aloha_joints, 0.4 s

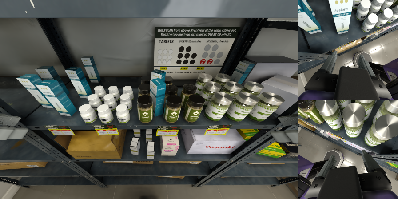R joints 137 106 99 124 -5 -142 52, 304 -394 1300, 43 31 -85, 58 -82 0, 82. L joints 142 106 96 124 -6 -142 54, 308 394 1302, 45 -30 -84, -55 -83 0, 68. Torso joints 826. Base. Head 0 40. Camera 135 0 1552, 77 0 -64, 0 -100 0
[2.475, 1.851, 1.673, 2.168, -0.105, -2.476, 0.934, 0.73, 2.397, 1.853, 1.736, 2.164, -0.082, -2.473, 0.901, 0.87, 0.826, 0.000, 0.000, 0.000, 0.000, 0.698]

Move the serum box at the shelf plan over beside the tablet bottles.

[2.460, 1.860, 1.692, 2.166, -0.061, -2.511, 0.945, 0.73, 2.397, 1.854, 1.737, 2.164, -0.082, -2.474, 0.901, 0.87, 0.826, 0.000, 0.000, 0.000, 0.000, 0.697]
